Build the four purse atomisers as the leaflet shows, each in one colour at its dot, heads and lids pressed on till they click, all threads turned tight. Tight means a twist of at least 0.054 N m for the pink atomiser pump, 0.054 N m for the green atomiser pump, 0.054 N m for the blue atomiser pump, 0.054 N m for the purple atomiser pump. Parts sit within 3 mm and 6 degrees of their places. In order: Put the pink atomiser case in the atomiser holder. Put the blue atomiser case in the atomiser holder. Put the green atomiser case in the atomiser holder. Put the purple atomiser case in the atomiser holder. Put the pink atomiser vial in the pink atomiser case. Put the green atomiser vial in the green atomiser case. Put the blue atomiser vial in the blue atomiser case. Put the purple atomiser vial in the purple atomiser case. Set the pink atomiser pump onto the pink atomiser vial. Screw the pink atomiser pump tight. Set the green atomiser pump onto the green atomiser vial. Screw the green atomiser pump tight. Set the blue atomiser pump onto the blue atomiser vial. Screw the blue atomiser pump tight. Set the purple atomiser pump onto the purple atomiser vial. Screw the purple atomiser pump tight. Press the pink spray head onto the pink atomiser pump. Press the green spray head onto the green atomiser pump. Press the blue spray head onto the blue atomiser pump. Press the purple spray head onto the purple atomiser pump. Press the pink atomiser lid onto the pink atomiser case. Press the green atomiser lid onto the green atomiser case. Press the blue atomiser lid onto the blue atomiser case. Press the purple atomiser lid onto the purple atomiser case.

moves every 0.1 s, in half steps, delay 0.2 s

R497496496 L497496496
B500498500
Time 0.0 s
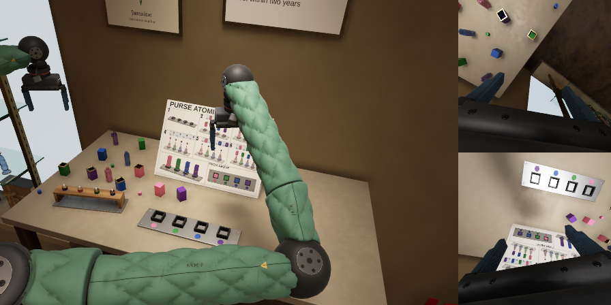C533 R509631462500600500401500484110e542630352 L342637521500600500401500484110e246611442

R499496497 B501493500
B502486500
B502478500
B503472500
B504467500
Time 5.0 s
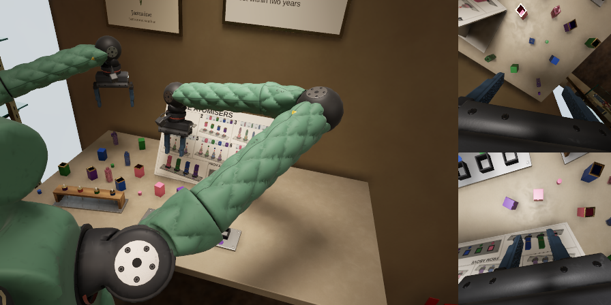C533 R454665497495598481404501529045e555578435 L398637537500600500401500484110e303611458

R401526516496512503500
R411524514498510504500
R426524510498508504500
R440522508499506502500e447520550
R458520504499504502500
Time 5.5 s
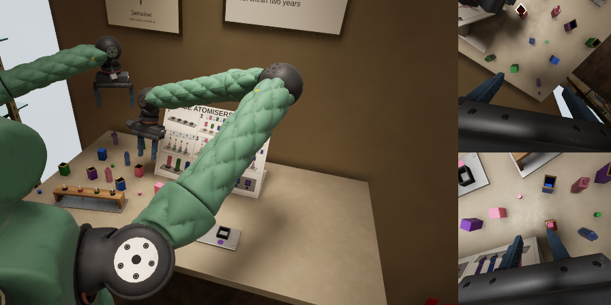C533 R428673502491597478408501539045e534573450 L398637537500600500401500484110e303611458

R472516502
R487510500
R495502497
R499498497
hold
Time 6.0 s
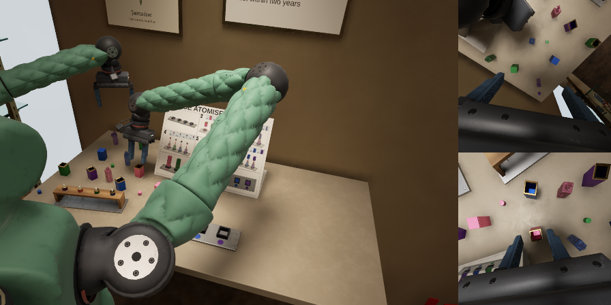C533 R423677502490597478408500540045e529575455 L398637537500600500401500484110e303610458

hold
hold
hold
R497496496
R498494495
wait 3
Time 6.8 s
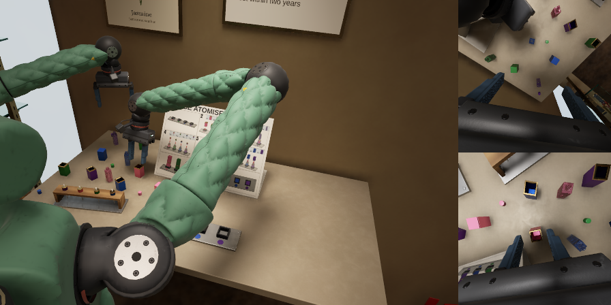C533 R423677502490597478408500540045e529575455 L398637537500600500401500484110e303611458

R499508502500502500500
R499520502
R499528502500502500500
R499532502500502500500
R500530500
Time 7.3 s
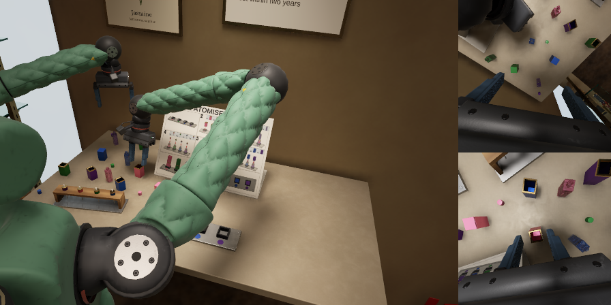C533 R423682503490597477409500541045e529576456 L398637537500600500401500484110e303611458

R499524497
R499516497
R499512497
hold
hold
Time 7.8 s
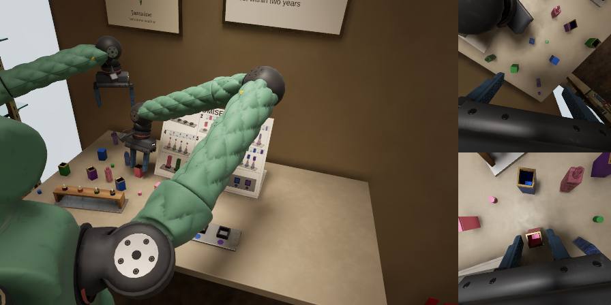C533 R423688503490597477409500542045e528579458 L398637537500600500401500484110e303610458

hold
R497496496500500500469
hold
hold
hold
R499488497
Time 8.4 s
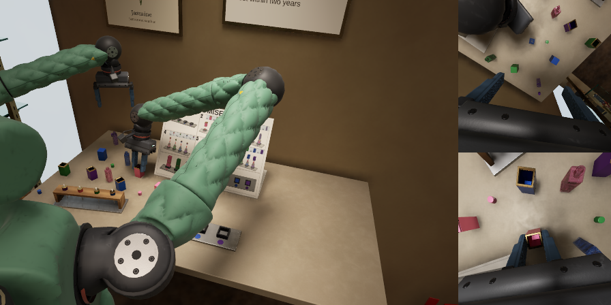C533 R423688503490597477409500542025e528579458 L398637537500600500401500484110e303610458

R499468497
R504444488e509494491
R511424472500498500500
R523422449500496500500
R534442427500494500500
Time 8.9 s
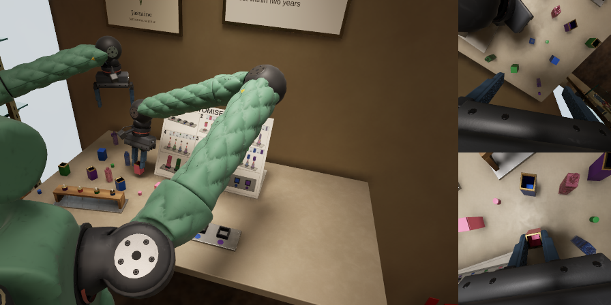C533 R424680501490597477409500541025e532575453 L398638537500600500401500484110e303611458

R541464413498494499500e551498460
R543484408498494499500e554510462
R544494406498492499500e555514460
R545498404498492499500e554516458
R547498400499492497500e555520456
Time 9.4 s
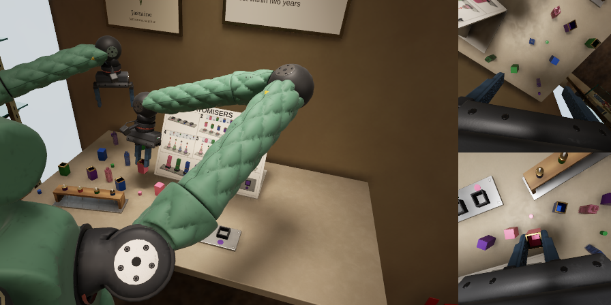C533 R435669478491597477406500535025e548572439 L398637537500600500401500484110e303611458

R546498402501492498500
R543504408500492500500
R541512413498492499500
R534522427498494499500e538536472
R524532447498496499500e527538486
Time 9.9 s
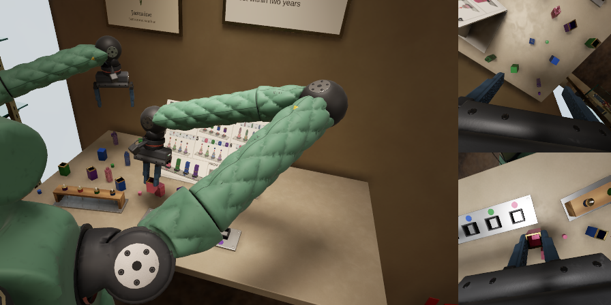C533 R447670454493597477404500529025e565578424 L398637537500600500401500484110e303611458

R514534467
R506528483
R500518491
R498510495
hold
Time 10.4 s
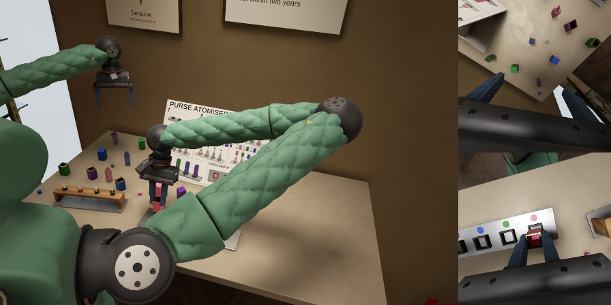C533 R452679444494597476404500527025e569583421 L398637537500600500401500484110e303611458

hold
hold
R498506499
R496516500497500501500
R496522498
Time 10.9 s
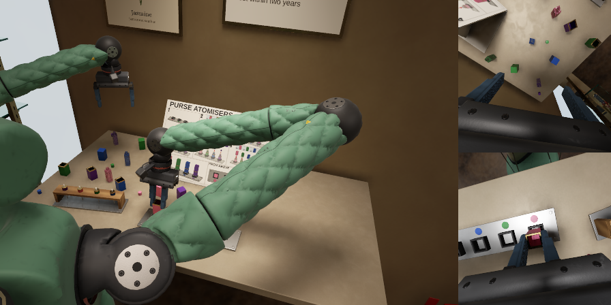C533 R452680444494597476404500527025e569584422 L398637537500600500401500484110e303611458

R498522499
R499516497
R499510497
R499506497
hold
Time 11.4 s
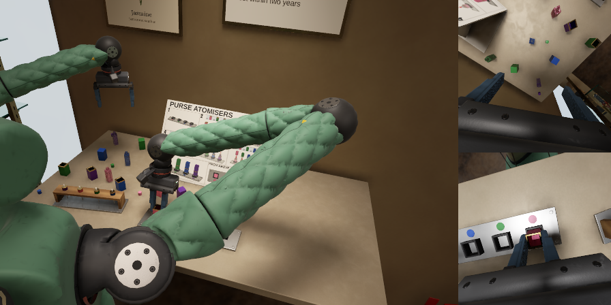C533 R452686444493596475404500527025e568585424 L398637537500600500401500484110e303611458

hold
hold
R499498497500500500520
hold
R499496497
R499492497
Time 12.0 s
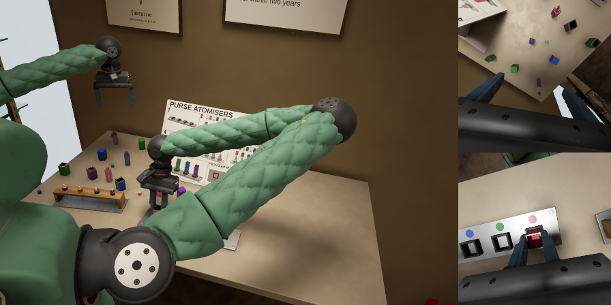C533 R452686444493596475404500527025e567585424 L398637537500600500401500484110e303611458

R499478497e502504501
R496460498e504498496
R488434505500504500500e496482494
R476420517500508500500e484466501
R451434541500516500500e456454530
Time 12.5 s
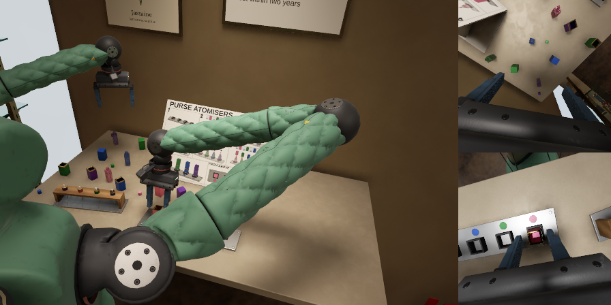C533 R451678445493596475404500528045e568583422 L398637537500600500401500484110e303611458

R429462559501524498500e433452559
R417482568501530498500e418458571
R415492572502530501500e416466570
R419498569502530501500e418476567
R422500568502530501500e417482564
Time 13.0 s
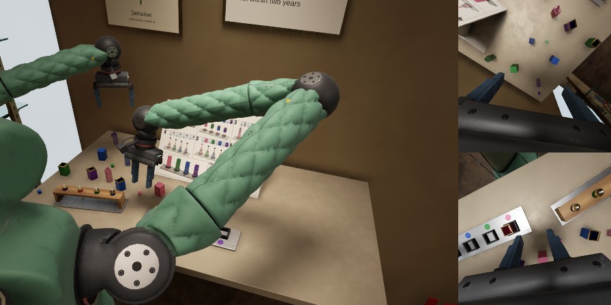C533 R431668463488597478414501551045e551570434 L398638537500600500401500484110e303611458

R423504567502528501500e417488564
R429512559502526501500e424496559
R440524549502522501500e433506554
R459532533502516501500
R478532518
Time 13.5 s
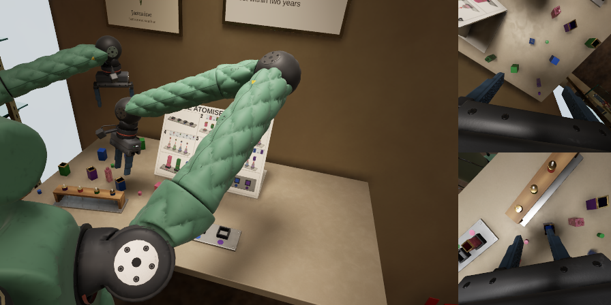C533 R413672479483597482428501569045e531565448 L398637537500600500401500484110e303611458

R492528507502504501500
R497516501
R496506498
hold
hold
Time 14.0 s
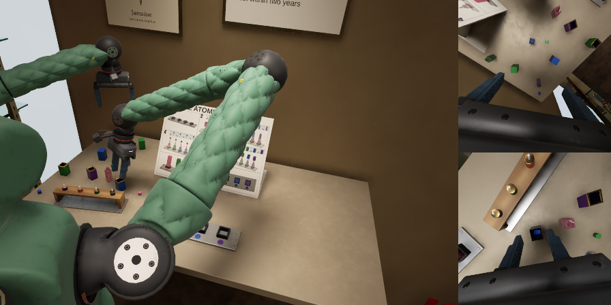C533 R411678481482597483430500572045e526566452 L398637537500600500401500484110e303610458

hold
hold
R501512498
R501528498501502498500
R498536499
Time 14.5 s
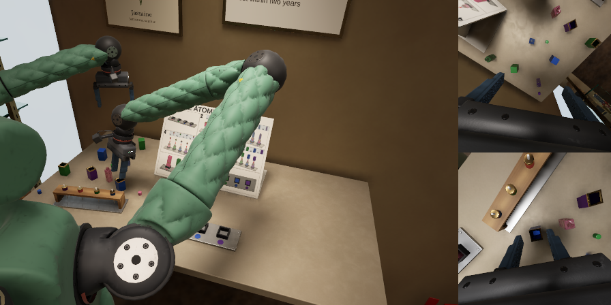C533 R411679481482597483430500571045e526567452 L398637537500600500401500484110e303611458

R498534499
R499526497500500500500
R499516497
R499506497
R499500497
